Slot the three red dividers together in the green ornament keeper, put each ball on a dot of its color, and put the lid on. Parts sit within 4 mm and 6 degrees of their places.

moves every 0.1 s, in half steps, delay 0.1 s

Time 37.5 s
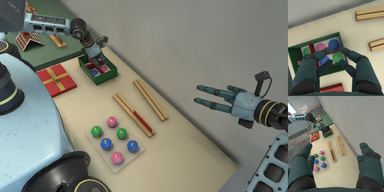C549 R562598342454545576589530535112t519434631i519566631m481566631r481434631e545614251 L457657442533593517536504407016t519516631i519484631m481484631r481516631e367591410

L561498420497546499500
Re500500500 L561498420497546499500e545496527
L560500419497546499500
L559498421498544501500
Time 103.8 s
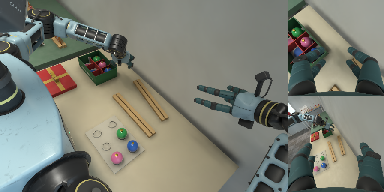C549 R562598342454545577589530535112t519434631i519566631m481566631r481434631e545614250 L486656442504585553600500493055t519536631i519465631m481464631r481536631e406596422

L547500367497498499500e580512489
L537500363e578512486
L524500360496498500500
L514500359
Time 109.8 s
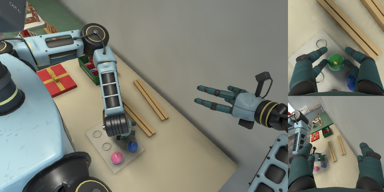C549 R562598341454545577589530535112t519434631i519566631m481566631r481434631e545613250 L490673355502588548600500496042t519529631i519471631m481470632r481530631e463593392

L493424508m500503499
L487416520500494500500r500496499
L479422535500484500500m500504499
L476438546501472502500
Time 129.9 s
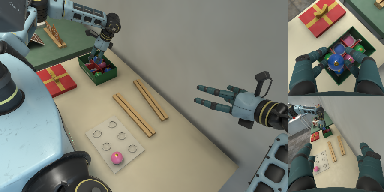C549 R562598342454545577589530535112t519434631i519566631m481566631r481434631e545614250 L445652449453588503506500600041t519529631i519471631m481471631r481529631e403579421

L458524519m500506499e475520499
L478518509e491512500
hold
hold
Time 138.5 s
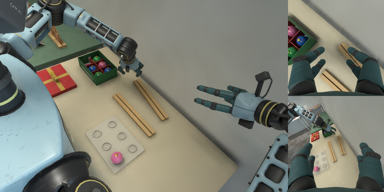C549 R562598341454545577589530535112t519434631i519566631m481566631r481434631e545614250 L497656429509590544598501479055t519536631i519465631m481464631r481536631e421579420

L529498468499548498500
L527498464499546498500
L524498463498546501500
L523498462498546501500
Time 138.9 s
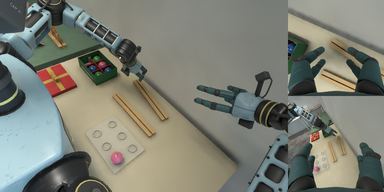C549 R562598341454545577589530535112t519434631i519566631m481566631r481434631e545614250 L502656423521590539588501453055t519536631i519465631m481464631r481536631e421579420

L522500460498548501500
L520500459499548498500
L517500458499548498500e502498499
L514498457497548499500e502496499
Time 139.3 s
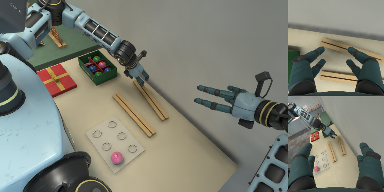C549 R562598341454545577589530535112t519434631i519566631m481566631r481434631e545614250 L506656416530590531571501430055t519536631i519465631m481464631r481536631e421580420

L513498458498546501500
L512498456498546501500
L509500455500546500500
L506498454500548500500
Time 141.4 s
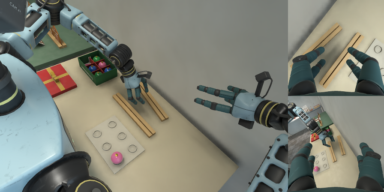C549 R562598341454545577589530535112t519434631i519566631m481566631r481434631e545614250 L509656386540591489473500404055t519536631i519465631m481464631r481536631e420579420

L488498454500548500500
L487498455500546500500
L487498455500546500500
L487500455500546500500
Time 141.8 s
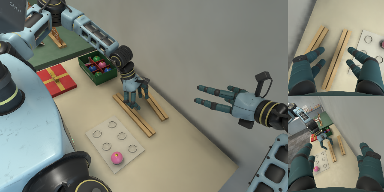C549 R562598341454545577589530535112t519434631i519566631m481566631r481434631e545614250 L507656378535591479448500415055t519536631i519465631m481464631r481536631e421580420

L485500456500548500500
L485500456501548502500
L484498454498548501500
L486498453498548501500e524506495
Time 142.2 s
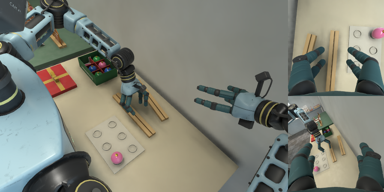C549 R562598341454545577589530535112t519434631i519566631m481566631r481434631e545614250 L504656371527591470426501433055t519536631i519465631m481464631r481536631e423582420

L487498455500548500500e526506494
L487500455500546500500e530506492
L484500454501546502500e528510493
L484500454501546502500e532508488
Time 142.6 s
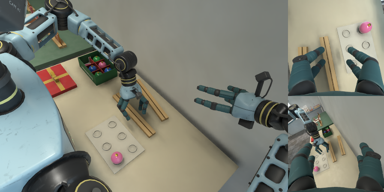C549 R562598341454545577589530535112t519434631i519566631m481566631r481434631e545613250 L502656363518591464410500456055t519536631i519465631m481464631r481536631e427583419

L485498456500548500500e534506487
L487498455500548500500
L487498455500548500500
L484500454500546500500
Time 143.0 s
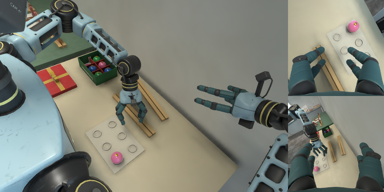C549 R562598341454545577589530535112t519434631i519566631m481566631r481434631e545614250 L500656355507592461401500484055t519536631i519465631m481464631r481536631e433584417

L484500454500546500500
L486500453500546500500
L486500453500548500500
L485500452502548499500
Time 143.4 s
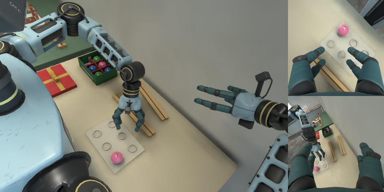C549 R562598341454545577589530535112t519434631i519566631m481566631r481434631e545614250 L497656347495592461401500511055t519536631i519465631m481464631r481536631e439586414

L483500448502548499500
L479502441500546500500
L477504431500544500500
L474510426500536500500e548506462
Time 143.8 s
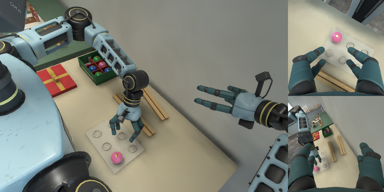C549 R562598341454545577589530535112t519434631i519566631m481566631r481434631e545614250 L494657338485592464408500539055t519536631i519465631m481464631r481536631e447587409

L474514426499528498500e544506462
L477516440499516498500e534508470
L481518458e522510478
L487512478500502500500
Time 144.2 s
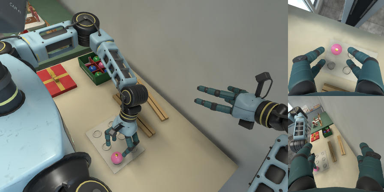C549 R562598341454545577589530535112t519434631i519566631m481566631r481434631e545614250 L490659326480592467415500553055t519536631i519465631m481464631r481536631e454588402

hold
L496500497
hold
hold
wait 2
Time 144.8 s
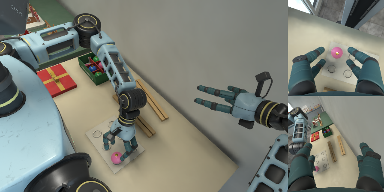C549 R562598341454545577589530535112t519434631i519566631m481566631r481434631e545614251 L489661324479592467415500553055t519536631i519465631m481464631r481536631e456589401

hold
hold
L496500502
hold
hold
L496500502
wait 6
L491516496
L487536491
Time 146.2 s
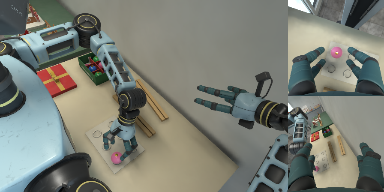C549 R562598341454545577589530535112t519434631i519566631m481566631r481434631e545614251 L489661325479592467415500553055t519536631i519465631m481464631r481536631e456589401

L483554484
L484558481
L485552483
L487540487
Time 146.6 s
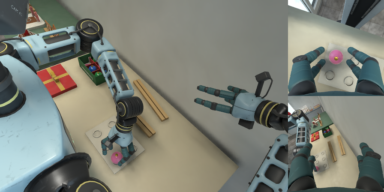C549 R562598341454545577589530535112t519434631i519566631m481566631r481434631e545614251 L487670322479592467415500553055t519536631i519465631m481464631r481536631e457593400

L492524493
L494510496
hold
Lt500495501i500505501m500505500r500495500
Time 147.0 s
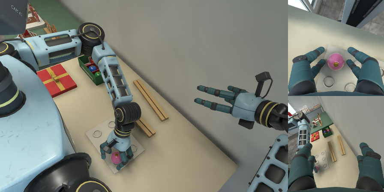C549 R562598341454545577589530535112t519434631i519566631m481566631r481434631e545614251 L486674321479592467415500553055t519536631i519465631m481464631r481536631e458596399

hold
Lt500495500i500505500m500505500r500495500
Lt500499500i500501500m500501500r500498500
Lt500496499i500506499m500506499r500494499
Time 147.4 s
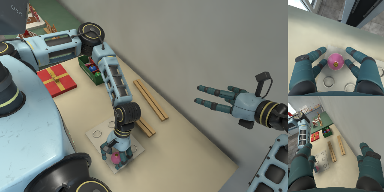C549 R562598341454545577589530535112t519434631i519566631m481566631r481434631e545614251 L485674321479592467415500553046t519531631i519469631m481468631r481532631e458596399

Lt500499500i500501500m500501500r500499500
Lt500496499i500506499m500506499r500494499
Lt500500501i500499500m500502500r500499500
Lt500500501i500499500
Lt500501500r500499500
Lm500502500r500498500
hold
Lm500503500
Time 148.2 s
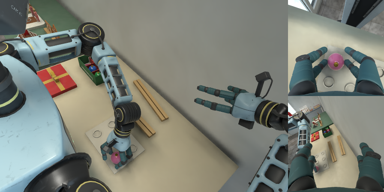C549 R562598341454545577589530535112t519434631i519566631m481566631r481434631e545614251 L485674321479592467415500553041t519529631i519471631m481470631r481530631e458596399

L497490499r500497500
L497472499
L499446503r500497499
L500422509r500497499e488460517
L504412527498496501500m500503499e475450526
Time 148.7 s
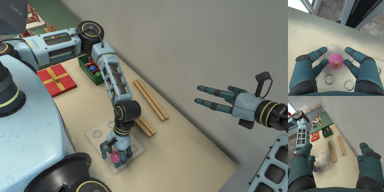C549 R562598341454545577589530535112t519434631i519566631m481566631r481434631e545614251 L485670321479592468415500553042t519529631i519471631m481470631r481530631e457594399

L510412555498488501500m500504499r500497499e457456539
L514428578498476501500e442466549
L514450587500464500500r500496499e432472552
L513468585500456500500
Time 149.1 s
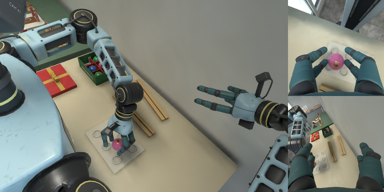C549 R562598341454545577589530535112t519434631i519566631m481566631r481434631e545614250 L487655328482592466412500548042t519529631i519471631m481471631r481530631e451586405

L510484573500454500500r500496500
L510490564500452500500
L509496558500452500500m500504499
L508498556500452500500r500495499
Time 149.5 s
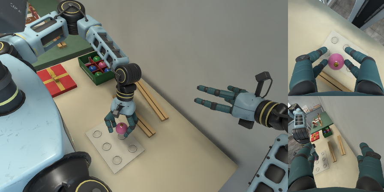C549 R562598341454545577589530535112t519434631i519566631m481566631r481434631e545614250 L490651342492592462403501523042t519529631i519471631m481471631r481530631e440583413

L508498556501452502500
L508500556501452502500
L507500555502452499500
L509500554502452499500
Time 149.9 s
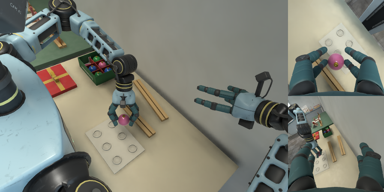C549 R562598341454545577589530535112t519434631i519566631m481566631r481434631e545614250 L493651351502592461400500494042t519529631i519471631m481470631r481529631e431582417

L509498554502452499500m500505499e461490511
L509498554500452500500m500505500r500495500e462490510
L507498555500452500500e463488507
L507500555500452500500
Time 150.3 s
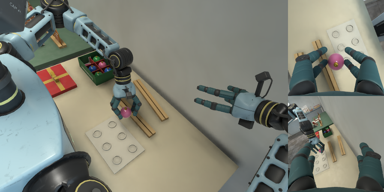C549 R562598341454545577589530535112t519434631i519566631m481566631r481434631e545614250 L495651361514592463406500466042t519529631i519471631m481470631r481529631e424581419

L507500555500452500500m500506499
L509498554502452499500
L509500554502452499500
L509498554502452499500
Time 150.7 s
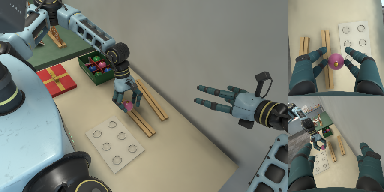C549 R562598341454545577589530535112t519434631i519566631m481566631r481434631e545614250 L497651370523592468420500440042t519529631i519471631m481471631r481529632e418580420

L508500552500452500500
L508500552500452500500r500494499
L509500554500452500500m500506499
L509498554502452499500r500494498
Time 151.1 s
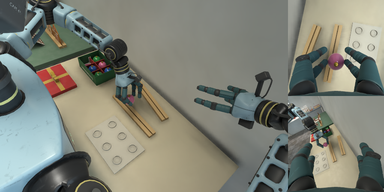C549 R562598341454545577589530535112t519434631i519566631m481566631r481434631e545614250 L499651380531592476440500420042t519529631i519471631m481471631r481529632e414580421

L509498554502452499500e493490499
L506498553502452499500
L506498553500452500500
L504500554500452500500
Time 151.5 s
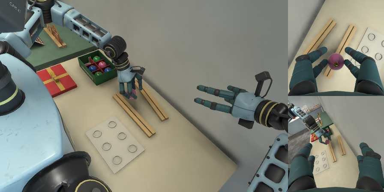C549 R562598341454545577589530535112t519434631i519566631m481566631r481434631e545614250 L501651389537592487465500406042t519529631i519471631m481471631r481529631e411579421

L504498554500452500500
L503498555502452499500
L502498553502452499500r500494499
L502500553502452499500
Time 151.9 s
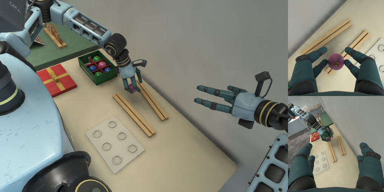C549 R562598341454545577589530535112t519434631i519566631m481566631r481434631e545614250 L503651399539592497494500400042t519529631i519471631m481471631r481529631e410578421

L500500554500452500500m500507498e508492498
L498500555501452502500
L496498555501452502500
L496498554502452499500
